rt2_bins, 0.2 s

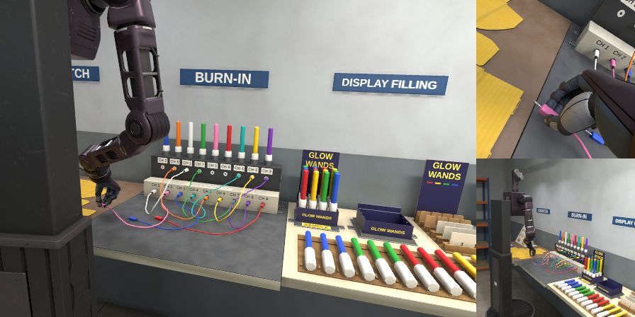R 283 35 53, -8 25 -97, 94 -31 -15, 7, tips 12 31 104, 20 51 105, 5 50 105, -8 34 48, -18 35 43. Base. Camera -577 -445 421, 98 1 -20, 2 -100 5

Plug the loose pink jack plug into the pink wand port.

0 139 102 141 136 140 103 255 128 128 128 128 128 128 128 128 128 128 128 128 128 128 128 128 128 128
